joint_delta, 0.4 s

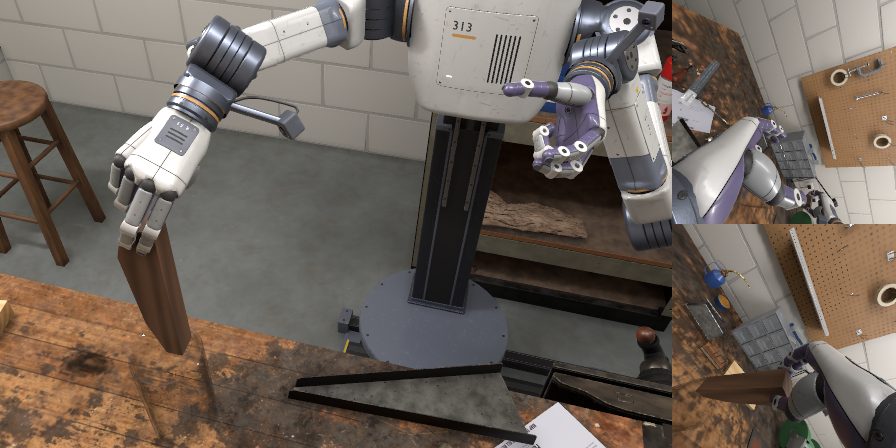R joints 87 38 -59 73 37 -74 12, 763 -336 374, 32 -41 -85, 95 16 28, 27, tips 16 24 125, 24 66 125, 7 66 125, -10 43 56, -22 42 51. L joints 50 19 -26 133 17 -85 144, 553 66 459, 60 -79 16, -77 -50 39, 84, tips 15 3 124, 24 -96 125, 6 -96 125, -10 -40 66, -22 -39 60. Torso joints 737. Camera 1172 -3 825, -72 -19 -67, -26 96 1

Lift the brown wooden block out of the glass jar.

R432569469715362555551485t504541482i497479492m498480491r500500500l500500500 L500500500501500499500501t500500500i500500500m500500500r500500500l500500500
